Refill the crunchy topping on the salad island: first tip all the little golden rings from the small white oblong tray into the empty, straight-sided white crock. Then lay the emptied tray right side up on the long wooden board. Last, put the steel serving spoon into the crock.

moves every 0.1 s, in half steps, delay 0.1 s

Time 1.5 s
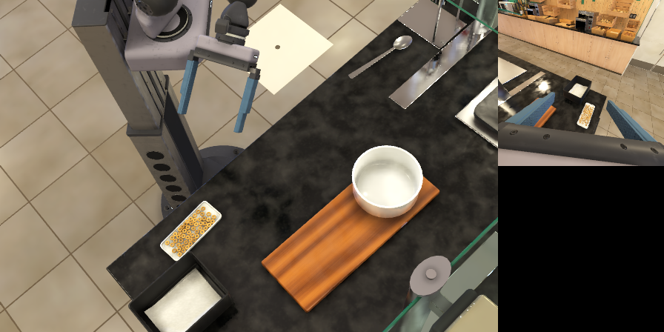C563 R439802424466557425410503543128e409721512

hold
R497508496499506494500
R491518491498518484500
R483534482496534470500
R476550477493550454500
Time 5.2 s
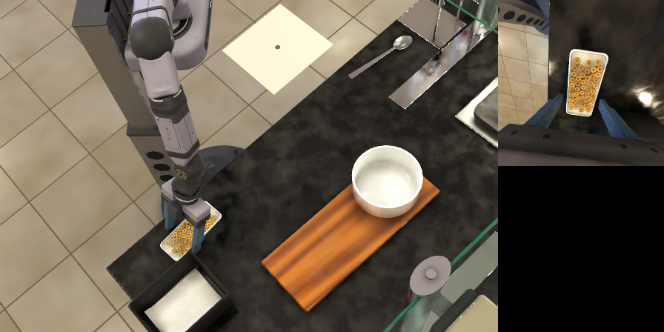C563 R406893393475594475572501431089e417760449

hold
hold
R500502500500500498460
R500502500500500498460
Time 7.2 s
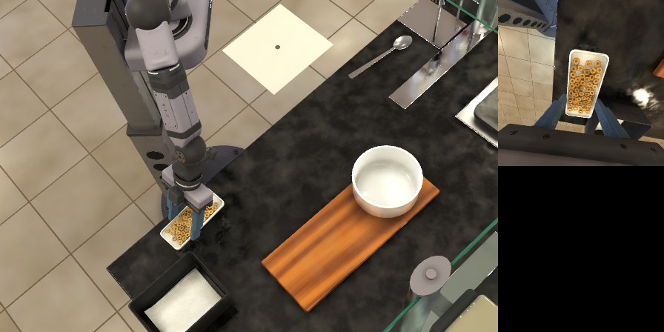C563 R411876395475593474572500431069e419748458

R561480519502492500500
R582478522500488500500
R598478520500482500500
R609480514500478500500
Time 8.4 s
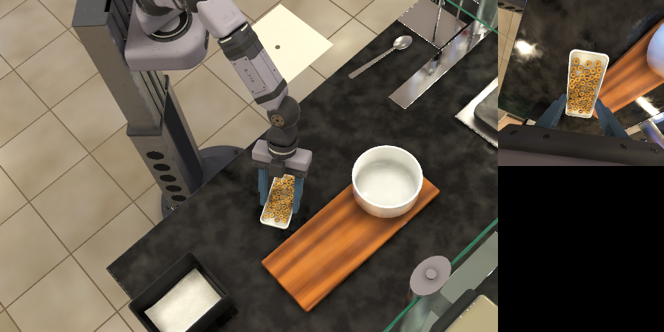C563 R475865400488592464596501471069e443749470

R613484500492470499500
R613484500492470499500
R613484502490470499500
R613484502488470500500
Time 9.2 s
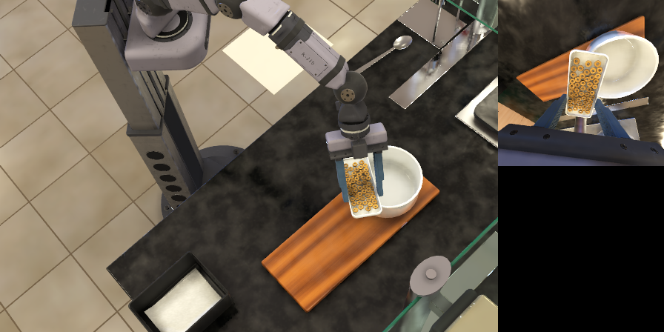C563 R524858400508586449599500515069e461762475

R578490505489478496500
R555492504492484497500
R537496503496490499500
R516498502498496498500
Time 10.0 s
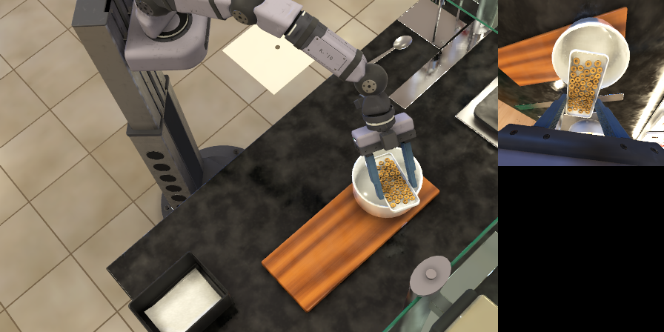C563 R541856401518581444595499530069e467771478

hold
R500506498494506499500
R497514496488514498500
R497528496479520497500
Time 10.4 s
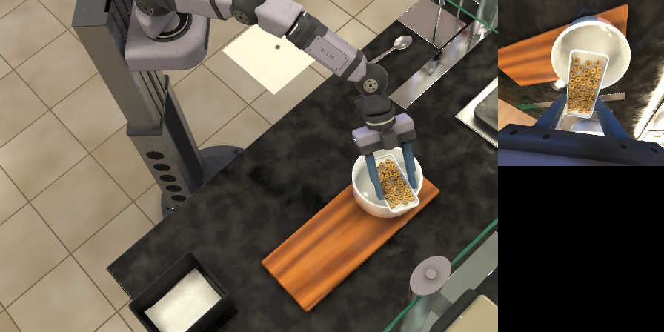C563 R541857401517579442596499527069e467771478

R498534498471522494500
R496528503469518494500
R495514507469514494500
R494500511471510496500
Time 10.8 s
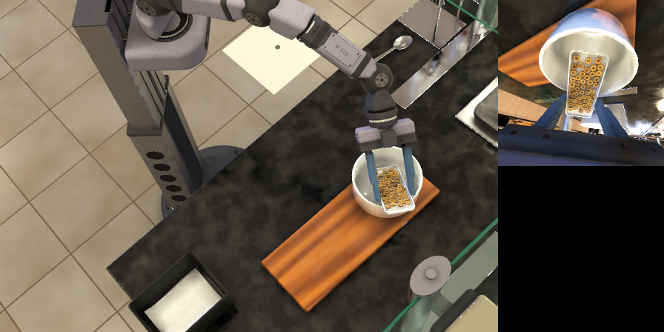C563 R540863401510565425599500514069e472778482

R496492511473508498500
R496488511477506497500
R497484510477504497500
R497482510477502497500
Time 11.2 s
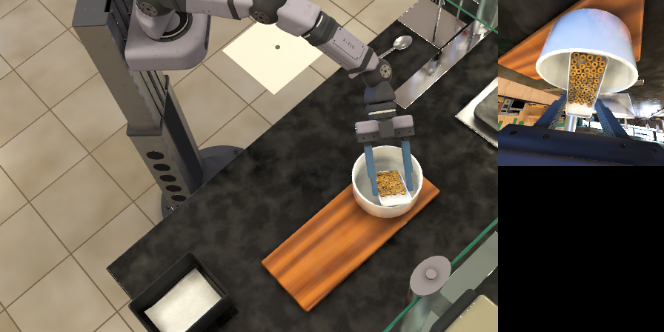C563 R539862403507549413600500508069e475783487

R497482510475502498500
R497482510476502499500
R500482512478500499500
R499484510477498497500
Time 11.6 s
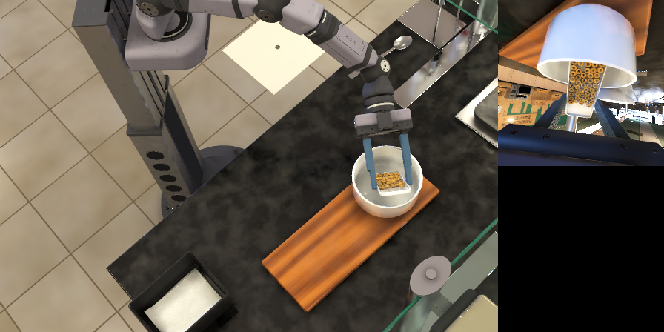C563 R538858405507533406600501507069e477786490

R499484510475498498500
R499486510475498498500
R499486510477498497500
R499488510477496497500
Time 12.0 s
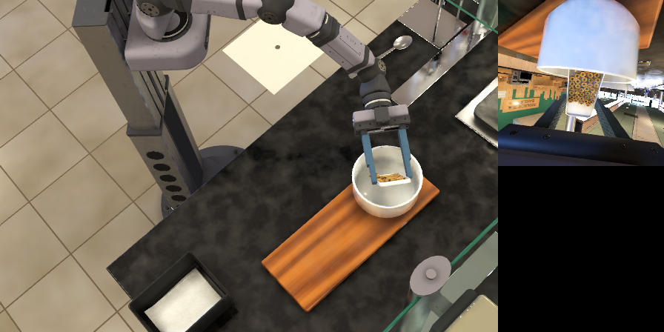C563 R539854407509516402600500509069e478791493

R500488512475496498500
R500488512475496498500
R498490512475496498500
R498490512477494497500
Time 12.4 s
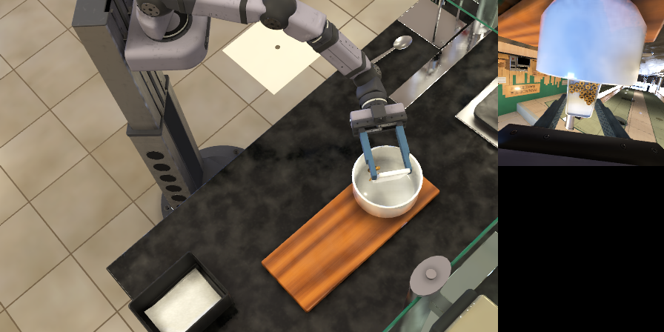C563 R539852410513498401599500513069e479797494

R498490514477494495500
R496490517475494496500
R497490519475494496500
R497484519473492496500
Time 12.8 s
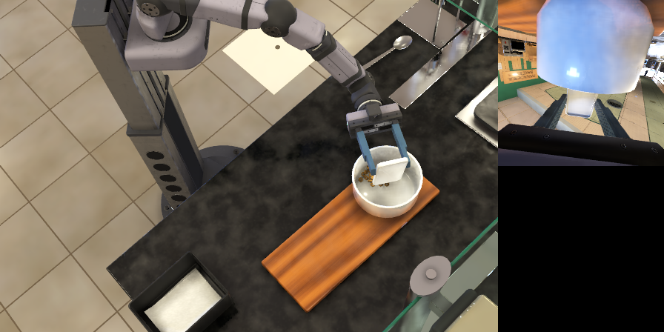C563 R538850413517480403598500517069e478805495

R493480523471492496500
R492474527469492494500
R490466532466492491500
R489458534464494491500
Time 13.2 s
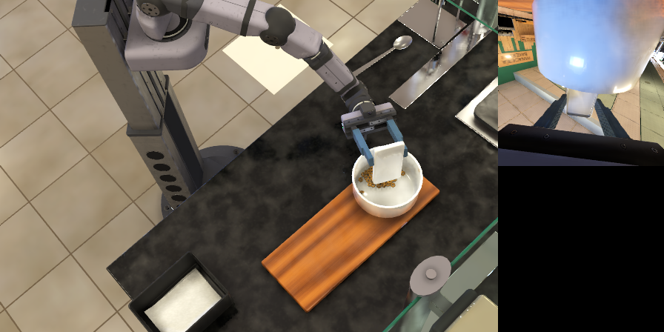C563 R537845419521459411597500523069e477813495

R489454536464494491500
R489448536466494491500
R489448534468494490500
R492456525473496492500
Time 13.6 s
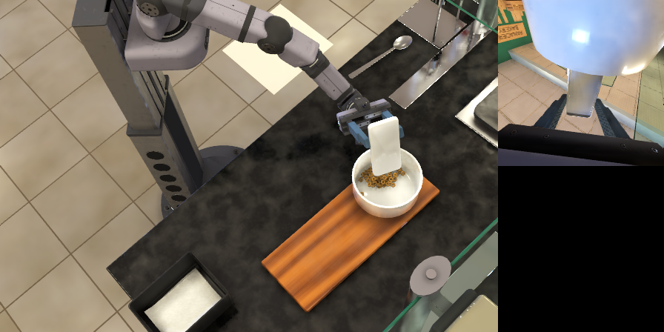C563 R535834426522437426596500528069e475819493

R492470517481498495500
R496484511490500497500
hold
R500498500
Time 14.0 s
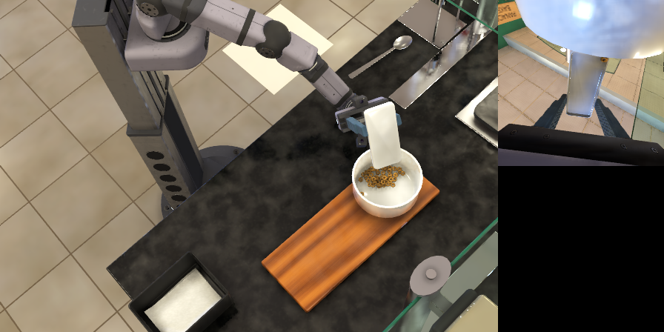C563 R534829430521428434596500530069e473821492

hold
hold
hold
hold
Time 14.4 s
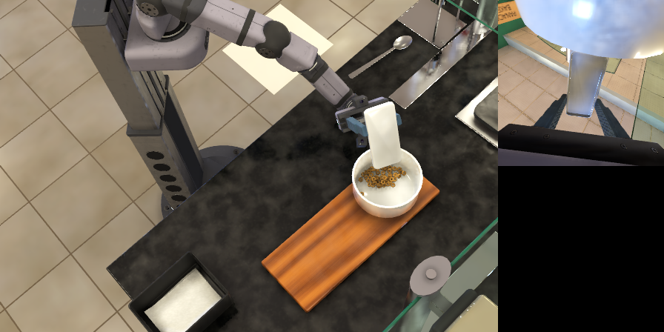C563 R534829430521428434596500529069e473821492

hold
hold
R498502488508506499500
R496504474516512500500
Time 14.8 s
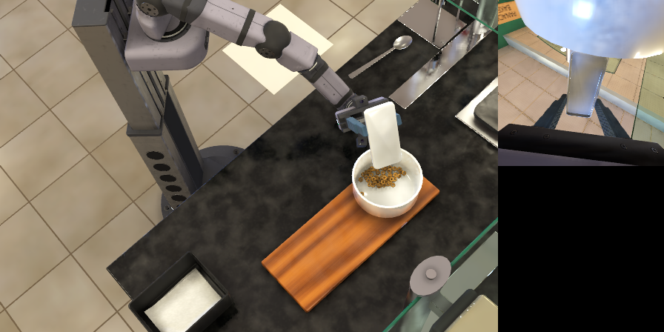C563 R534829429520428433596500529069e473821492

R494508456529520502500
R487512441541526504500
R482512432551532503500
R477516427557534504500
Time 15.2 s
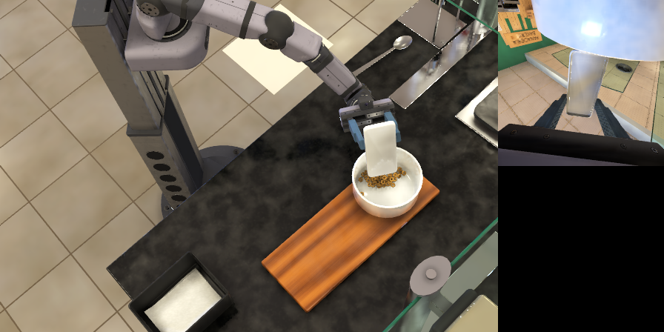C563 R532831419509447416599497512069e476814493

R475518427561532503500
R471518427563528503500
R465518428565524501500
R460522431567522500500
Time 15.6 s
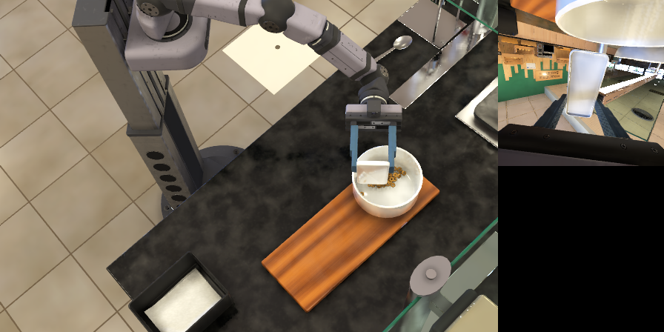C563 R526835403488489401599500488069e478797492

R456526434566518498500
R452530434566512496500
R444536435566508494500
R441544440568504492500
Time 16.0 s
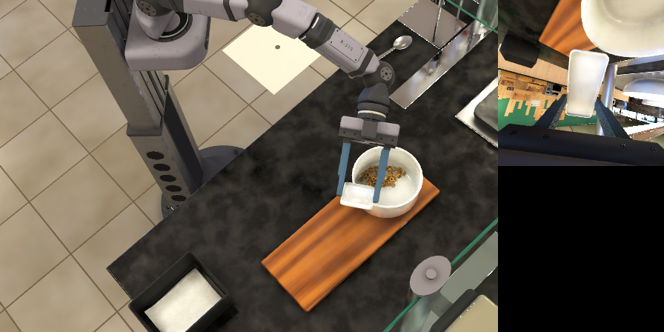C563 R515841389476537410597508477069e473780484

R440564446567498488500
R442582452562494485500
R448598463554492482500
R456608472546490483500
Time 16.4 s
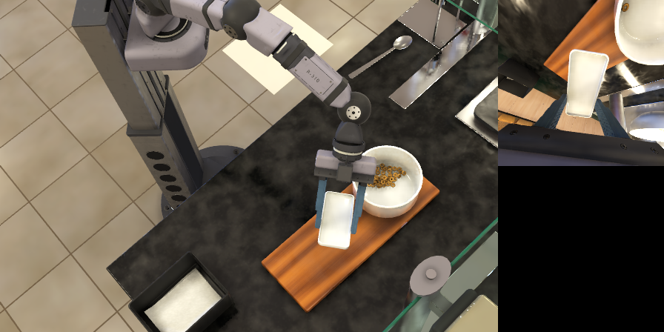C563 R503856378482576437598508482069e462773470

R465614479536490485500
R475612481526492486500
R488592486515496492500
R499566490
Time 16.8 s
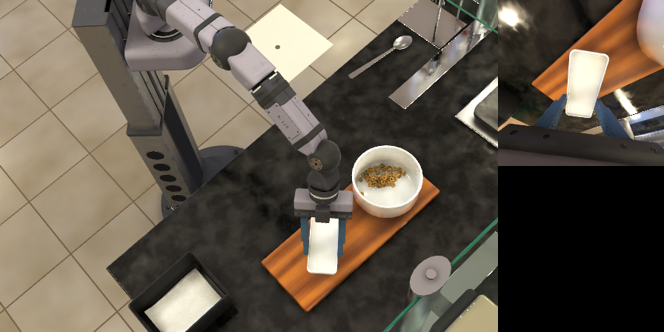C563 R495880373495590458599501489069e455783458

R503540495
R502522500
R500508500
hold
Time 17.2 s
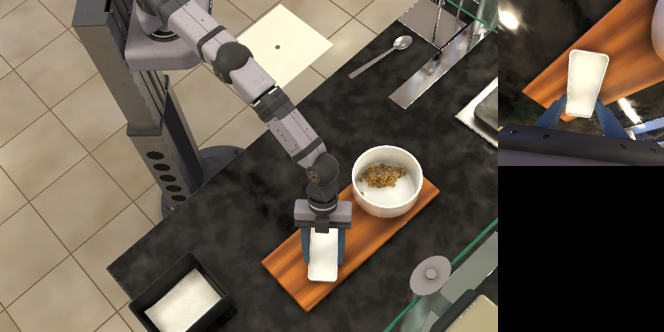C563 R496887372495591459599500489069e454794456

hold
hold
R500502500
R500502500498500500525
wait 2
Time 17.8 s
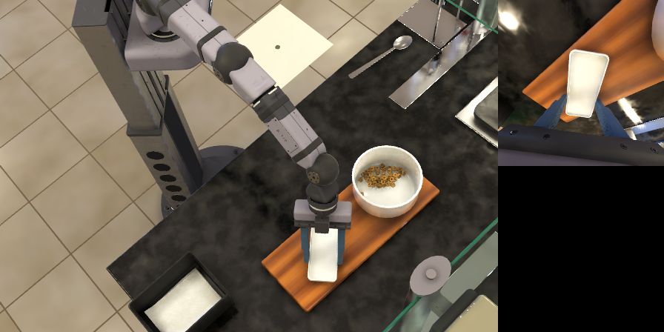C563 R496888372495591459599500489071e454794456

R502498498
hold
hold
hold
R501488504
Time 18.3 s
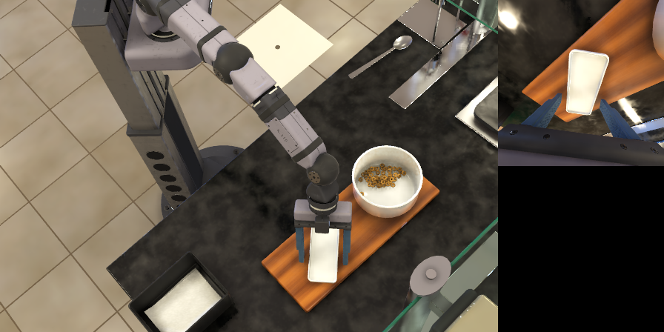C563 R496888372495591459599500489094e454794456

R501472510500498500500
R509446523502494500500
R520424540506488499500
R536418564510474501500
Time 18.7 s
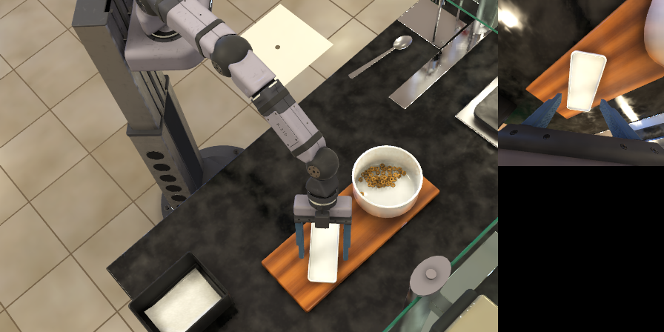C563 R497882374496591459600500491094e454786457

R545426586512464502500
R551438604512456502500
R553452612514452502497
R553468618515448504500
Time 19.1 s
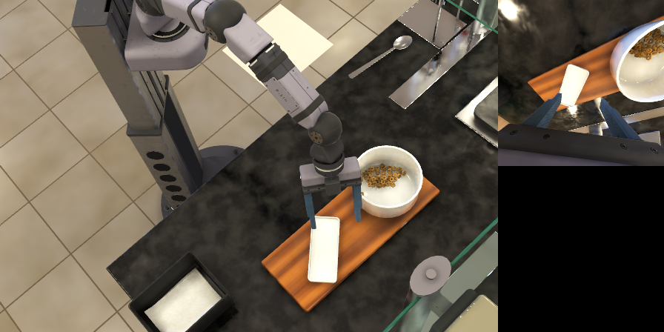C563 R506865391505594466599500516094e454765465

R552480620513446504495
R550492624510444503500
R549500626508444501492
R547506627508446501500
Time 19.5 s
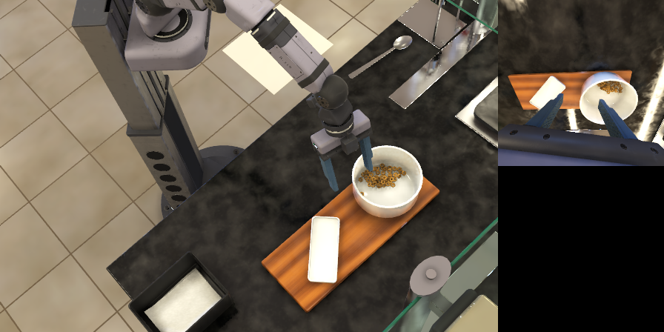C563 R517860417514596478585500553086e455754475

R544510625508446499492
R543516627506446499500
R538518626506446497492
R537518626505446495500
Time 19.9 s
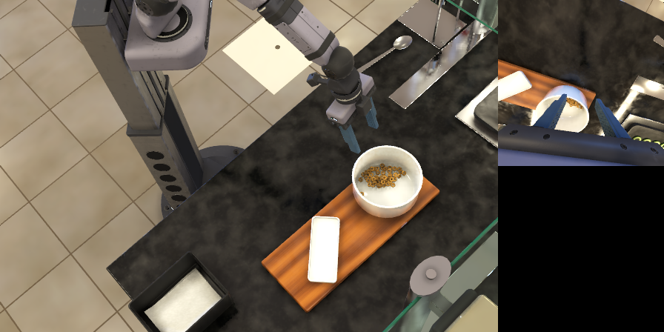C563 R527862444521597489557497582070e457750484

R537520626503446495494
R535522626501448494500
R533522627501448494500
R530522625501448492500
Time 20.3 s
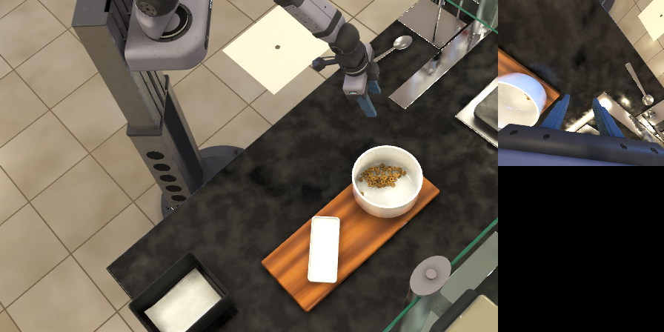C563 R534867472527596501520494598056e460749493

R528524625501448490500
R527528627498448488500
R526530626498448488500
R522534622498450488500
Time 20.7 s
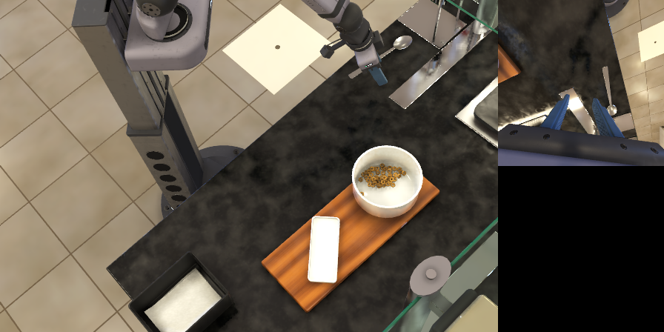C563 R541872499531594511480495598056e465751502

R520536610496454488500
R514536581497466490500
R509532545499480494500
R505520518
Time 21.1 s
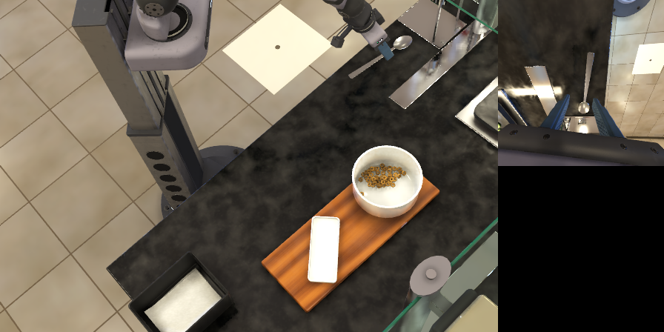C563 R545880522533593519450500586056e470757510

R503506504502498498500
hold
hold
R498520498
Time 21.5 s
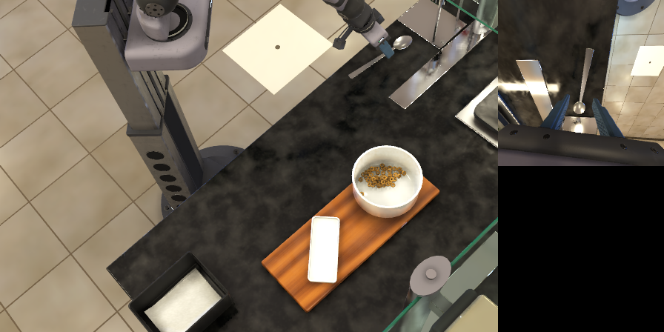C563 R545882524533592521446500584056e471759511

R494542499
R494550501
R498542500
R498530500
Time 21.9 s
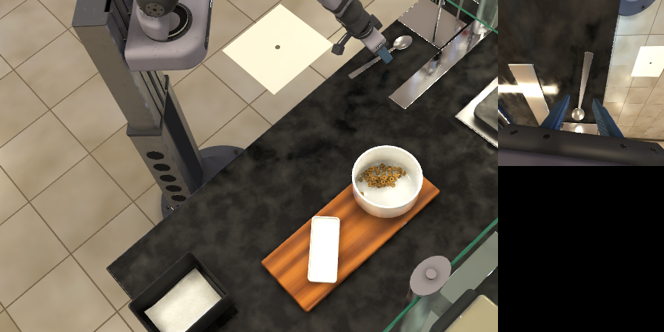C563 R544889524533592521446500584056e473763511

R500518498
hold
R502502500
hold
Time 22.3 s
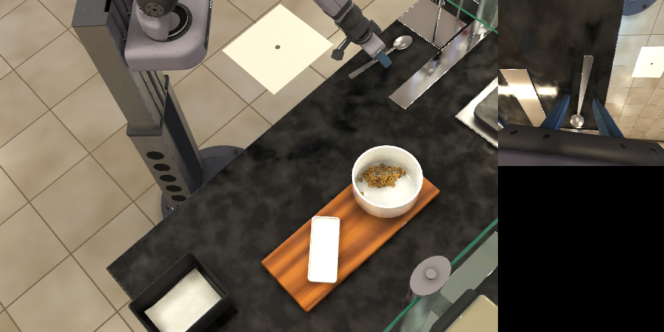C563 R544894524533592521446500584056e475766511

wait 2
R502500500500500500460
R502500500500500500460
R500500500500500500463
R500500500
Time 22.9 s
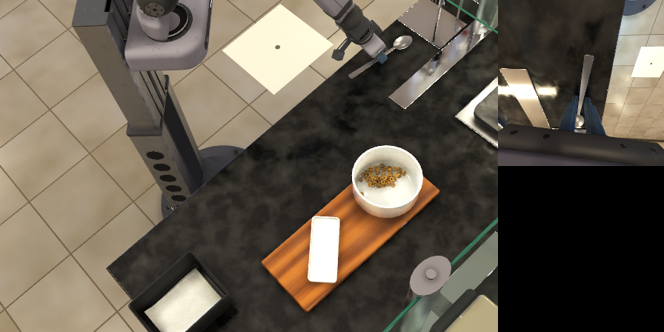C563 R544894524533592521446500584010e475766511

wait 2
R500498500500500500496
R500488500
R500474500
R499446494
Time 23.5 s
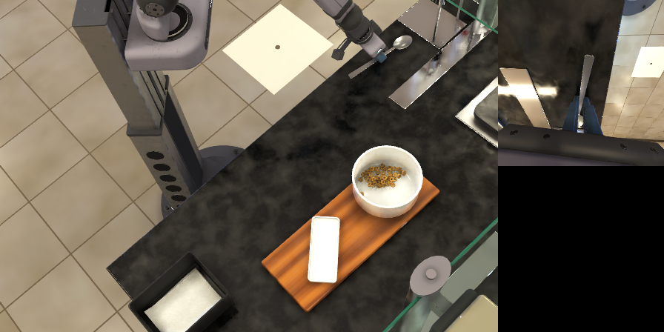C563 R544893524533592521446500584010e475766511

R498426488
R497430482
R497450482
R500474488
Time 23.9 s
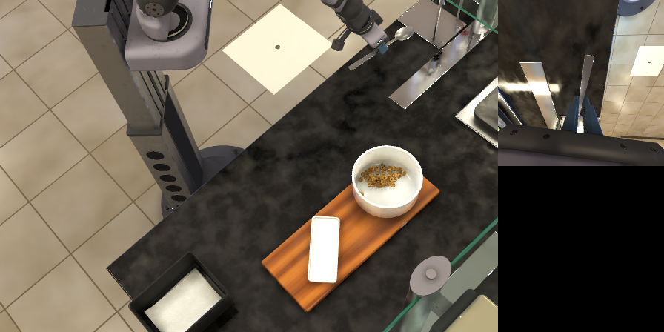C563 R544879522533592521446500584010e470757510

hold
R500500500
hold
R500498498500502500500
R502494488502508502500
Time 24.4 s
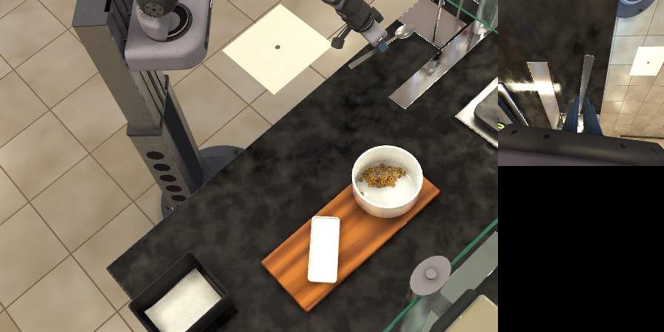C563 R544876520533592522446500584010e468754509

R504490475505518503500
R506482455507530505500
R507474438511542508500
R509466422514552510500
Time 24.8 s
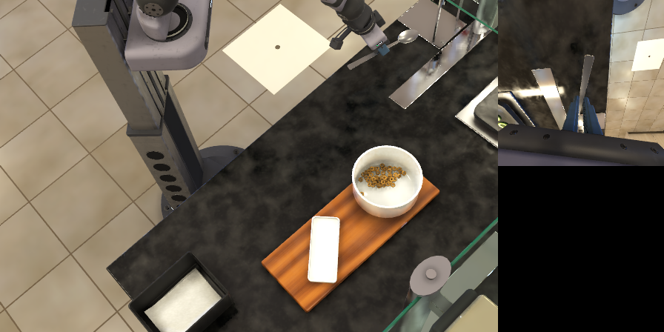C563 R544874515533592520458496591010e467754507

R508464414514556510500
R507464412516560510500
R505464412516560510500
R505464412514560510500
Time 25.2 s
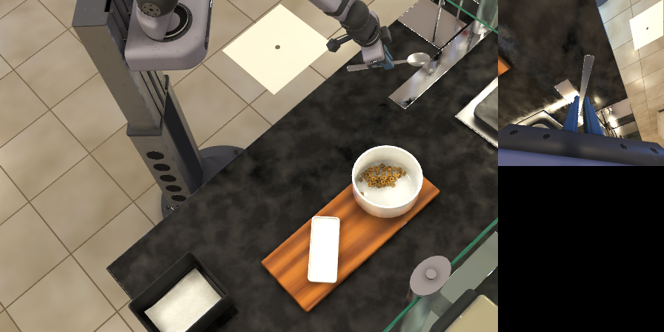C563 R546867497534593516499484599010e465752500

R504464415514560510500
R502466415513560508500
R502468417513560508500
R502470417513560508500
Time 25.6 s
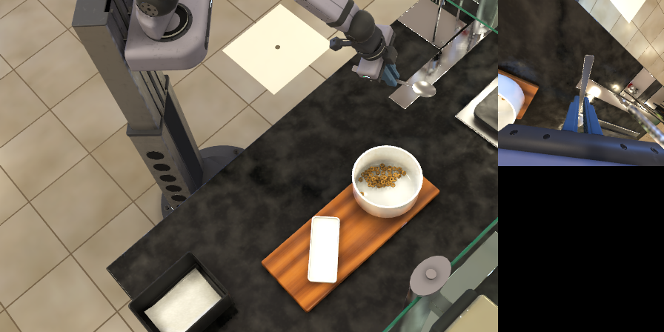C563 R547859478533594510543475587010e463751493

R500472417511562506500
R496478420511562506500
R495482422513560504500
R495490426515560504500
